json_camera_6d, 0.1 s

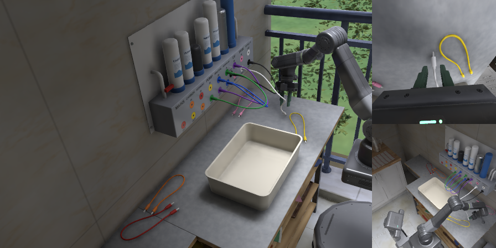R 544 -110 1962, -3 98 18, 77 14 -62, 28. Base. Camera 1992, -13 -80 -58
{"arm": {"position": [0.544, -0.110, 1.962], "rotation": [0.639, -0.118, 0.760, 0.769, 0.139, -0.624], "gripper": 0.028}, "base": [0.000, 0.000, 0.000]}

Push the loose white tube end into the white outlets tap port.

{"arm": {"position": [0.542, -0.083, 1.965], "rotation": [0.641, -0.131, 0.756, 0.767, 0.137, -0.627], "gripper": 0.028}, "base": [0.000, 0.000, 0.000]}
